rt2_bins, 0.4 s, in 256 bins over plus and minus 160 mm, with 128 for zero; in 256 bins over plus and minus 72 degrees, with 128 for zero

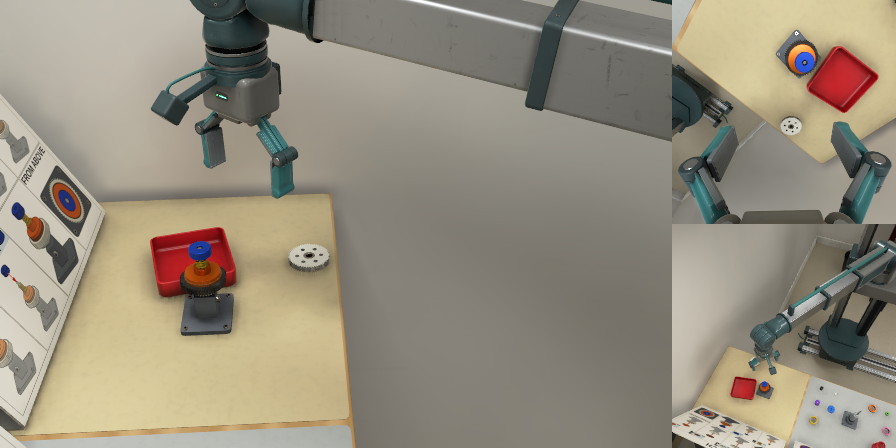R 795 -379 178, -1 0 -100, 72 -69 0, 96. Camera 733 430 634, -4 -84 -54, -100 5 -1

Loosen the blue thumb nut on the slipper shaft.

0 159 137 127 128 129 105 0
